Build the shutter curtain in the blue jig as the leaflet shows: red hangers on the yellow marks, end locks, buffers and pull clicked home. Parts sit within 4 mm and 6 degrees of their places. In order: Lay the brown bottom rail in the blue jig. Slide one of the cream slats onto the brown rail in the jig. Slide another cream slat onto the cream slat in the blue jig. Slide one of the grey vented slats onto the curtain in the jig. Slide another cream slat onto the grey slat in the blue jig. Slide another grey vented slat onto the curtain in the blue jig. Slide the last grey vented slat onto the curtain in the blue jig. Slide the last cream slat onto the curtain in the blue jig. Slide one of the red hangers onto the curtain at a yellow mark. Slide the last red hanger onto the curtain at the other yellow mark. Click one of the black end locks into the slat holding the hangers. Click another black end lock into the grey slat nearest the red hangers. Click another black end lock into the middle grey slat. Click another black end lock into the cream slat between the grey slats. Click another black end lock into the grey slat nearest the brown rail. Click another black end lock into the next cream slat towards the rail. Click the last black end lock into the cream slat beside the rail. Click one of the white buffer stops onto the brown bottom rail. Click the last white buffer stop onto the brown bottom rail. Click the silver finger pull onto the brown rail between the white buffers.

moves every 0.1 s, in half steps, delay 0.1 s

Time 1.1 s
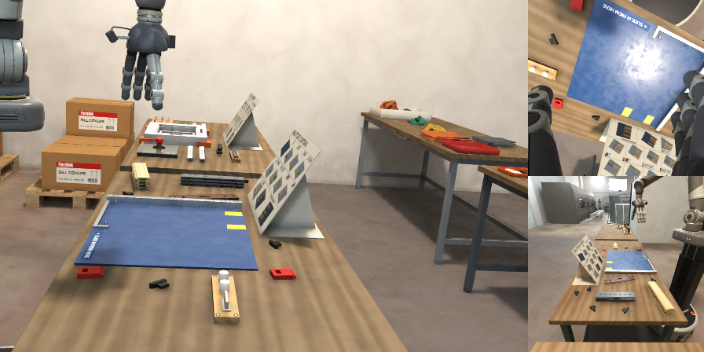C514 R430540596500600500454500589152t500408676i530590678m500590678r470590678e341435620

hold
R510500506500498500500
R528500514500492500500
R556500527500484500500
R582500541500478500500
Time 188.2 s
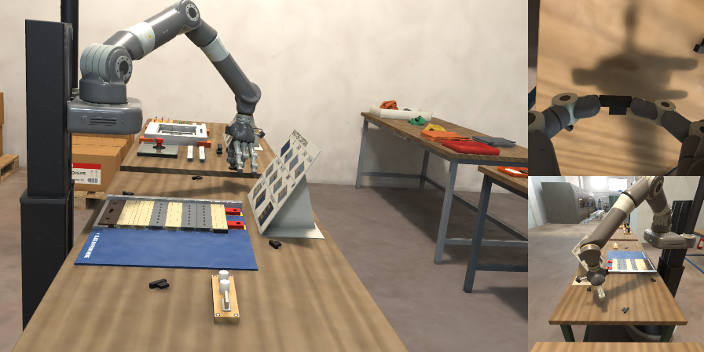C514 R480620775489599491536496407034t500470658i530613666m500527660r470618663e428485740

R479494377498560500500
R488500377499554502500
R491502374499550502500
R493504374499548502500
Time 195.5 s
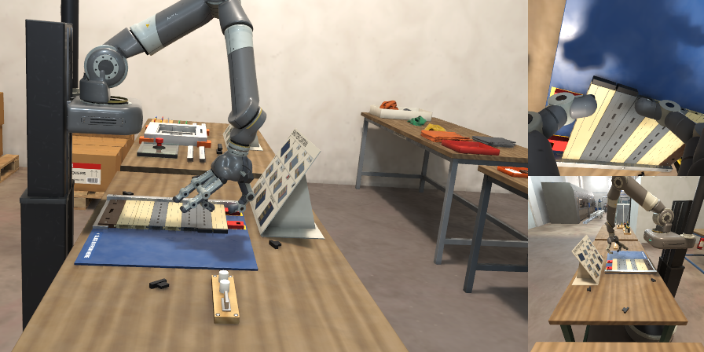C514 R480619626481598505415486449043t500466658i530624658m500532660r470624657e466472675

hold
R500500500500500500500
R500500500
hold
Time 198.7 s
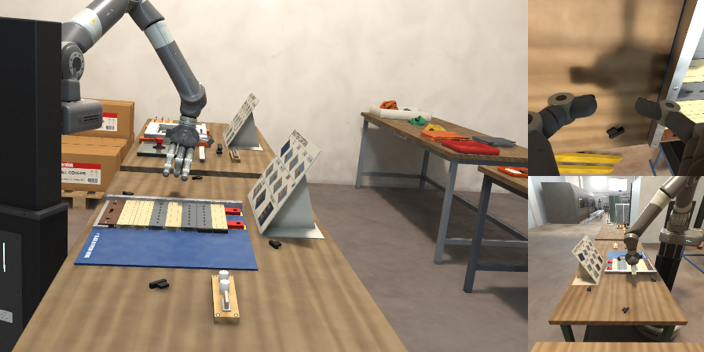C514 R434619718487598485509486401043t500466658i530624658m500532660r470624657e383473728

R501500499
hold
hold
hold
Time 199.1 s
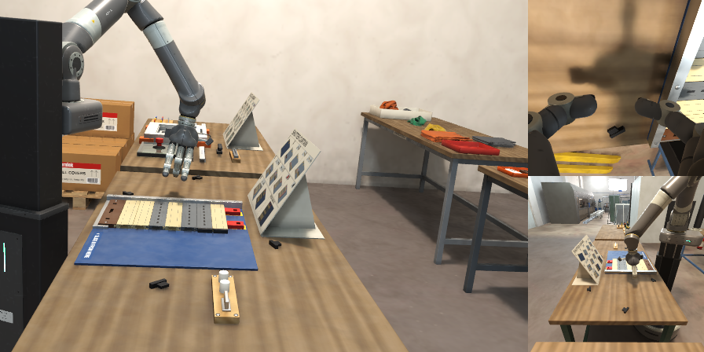C514 R433619719487598485510486401043t500466658i530624658m500532660r470624657e383473728

R502500517501504499500
R505498540502510496500
R508498570502516493500
R512498594503522489500
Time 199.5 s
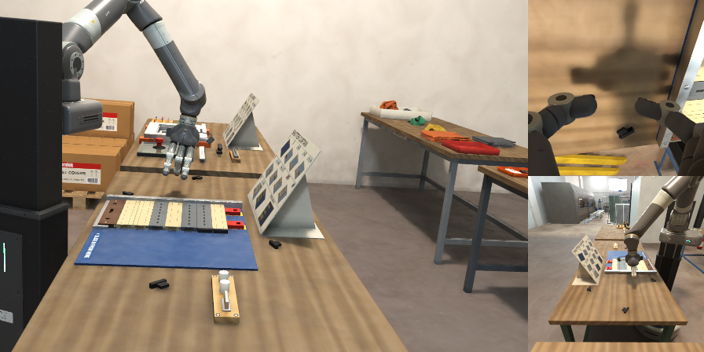C514 R434619725488598487504487401043t500466658i530624658m500532660r470624657e381473729

R513500606503524486500
R516500612503526486500
R516500615503526486500
R514500616502526484500
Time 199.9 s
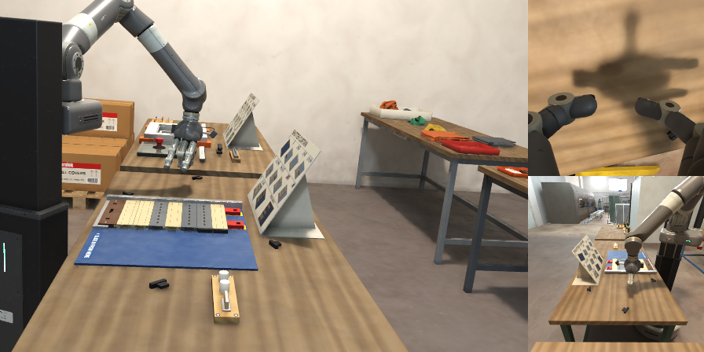C514 R438619749496599490483489402043t500466658i530624658m500532660r470624657e372481737

R514502616502526484500
R514506614502526484500
R514518605502524487500
R513530592500520489500
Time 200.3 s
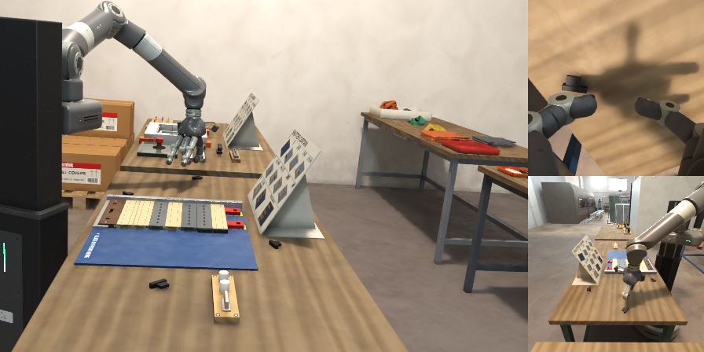C514 R441620775505599490462492408043t500466658i530624658m500532660r470624657e364495744

R510530568502514490500
R506520544502508493500
R504508518502504496500
R503502503
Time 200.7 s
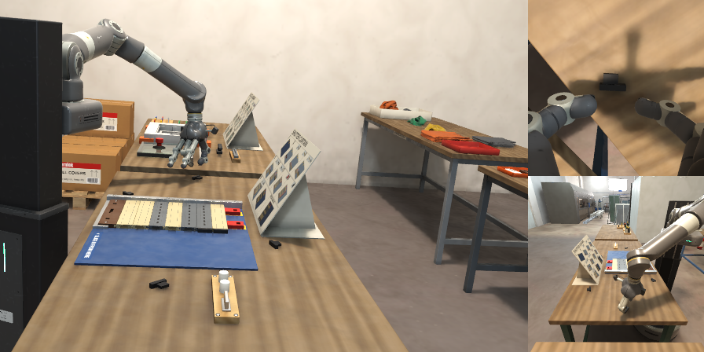C514 R443625788510599488453494412043t500466658i530624658m500532660r470624657e364509749

hold
R500500500
R500502500
R501512499500502500500
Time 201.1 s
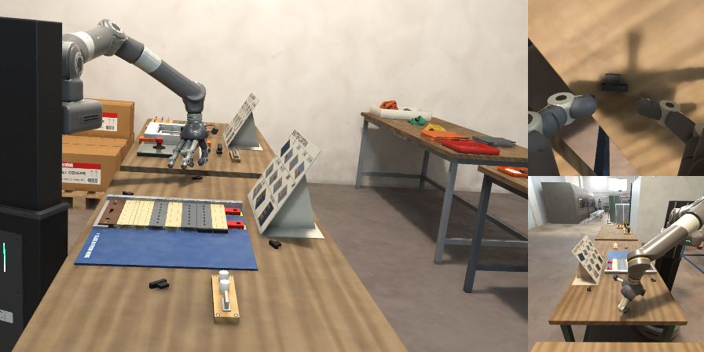C514 R443625788510599489453495412043t500466658i530624658m500532660r470624657e363510749

R501526499501504501500
R501538499501504501500
R501542499
R500536497
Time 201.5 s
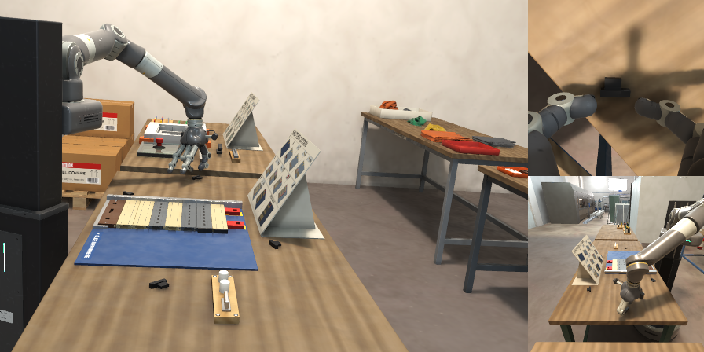C514 R443632788509599489450495413043t500466658i530624658m500532660r470624657e365513749

R500522500
R500510500
hold
hold
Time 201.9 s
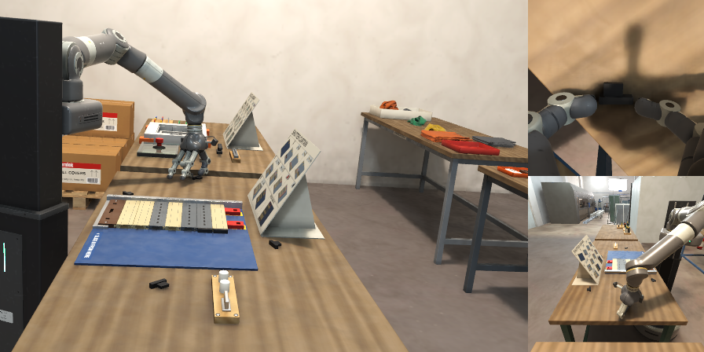C514 R443636788509599489450495413043t500466658i530624658m500532660r470624657e366517750

hold
Rt500505500m500496500
Rt500511500m500489500
Rt500503499i500499500m500497499r500498502
Rt500499500i500501499m500499500r500501500
Rt500499499i500500499m500497498r500498502
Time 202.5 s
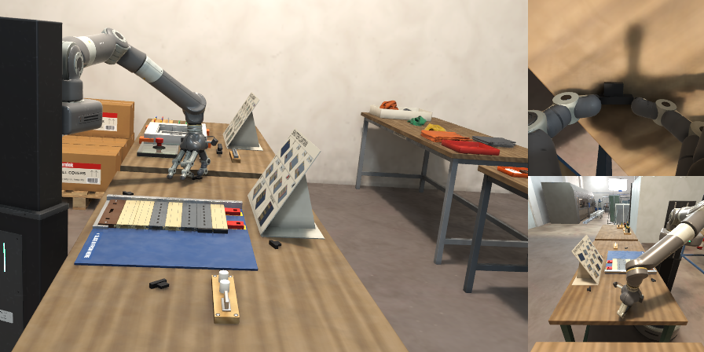C514 R443636788509599489450495413034t500471658i530623659m500528661r470624657e366516749

Ri500500499r500494505
Rt500501499i500499501r500493506
Ri500500499r500493506
Ri500501499r500494504
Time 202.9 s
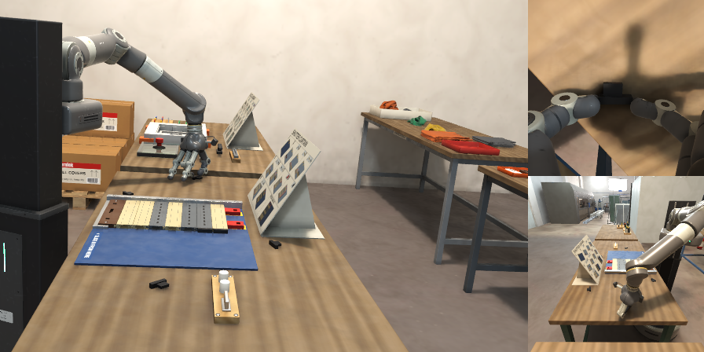C514 R443636788509599489450495413034t500470658i530617663m500527660r470620661e366517749

Rr500496503
Rt500501500i500495503
Ri500495503r500499501
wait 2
R500498500
R500486500
